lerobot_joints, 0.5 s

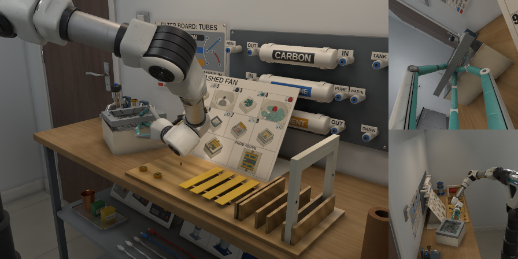R joints 40 75 -83 88 -156 -51 38, 483 -254 112, 56 83 -6, -6 -2 -100, 13, tips 0 -23 198, 6 6 197, -4 6 197. Torso joints 479. Base. Camera -600 -951 513, 86 39 -32, 41 -91 -1
{"j1.pos": 40.3, "j2.pos": 75.3, "j3.pos": -83.3, "j4.pos": 88.5, "j5.pos": -156.1, "j6.pos": -51.2, "j7.pos": 38.3, "grip.pos": 8, "thumb_x.pos": 0.0, "thumb_y.pos": -22.9, "thumb_z.pos": 198.4, "index_x.pos": 6.3, "index_y.pos": 6.0, "index_z.pos": 196.9, "middle_x.pos": -4.0, "middle_y.pos": 6.5, "middle_z.pos": 197.5, "t1.pos": 479.3, "forward.pos": 0.0, "left.pos": 0.0, "turn_left.pos": 0.0}

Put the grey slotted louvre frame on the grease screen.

{"j1.pos": 39.9, "j2.pos": 75.3, "j3.pos": -83.4, "j4.pos": 88.0, "j5.pos": -155.9, "j6.pos": -52.0, "j7.pos": 38.0, "grip.pos": 8, "thumb_x.pos": 0.0, "thumb_y.pos": -23.7, "thumb_z.pos": 198.2, "index_x.pos": 6.7, "index_y.pos": 5.4, "index_z.pos": 196.4, "middle_x.pos": -5.2, "middle_y.pos": 5.1, "middle_z.pos": 197.1, "t1.pos": 479.3, "forward.pos": 0.0, "left.pos": 0.0, "turn_left.pos": 0.0}
